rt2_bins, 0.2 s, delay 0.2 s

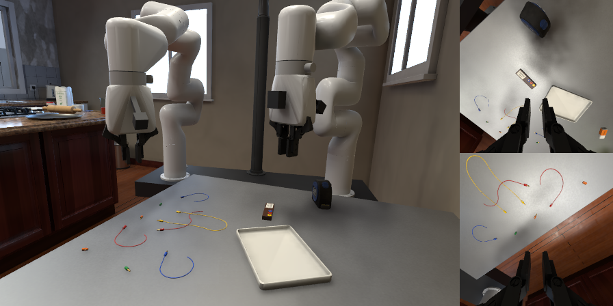R 567 -206 969, -1 0 -100, 69 -72 0, 18. L 497 143 997, 0 0 -100, 67 74 0, 18. Camera 1123 151 1113, -95 -22 -22, -23 97 2

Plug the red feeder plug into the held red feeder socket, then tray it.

0 149 133 110 128 128 99 204 142 101 123 127 126 113 204
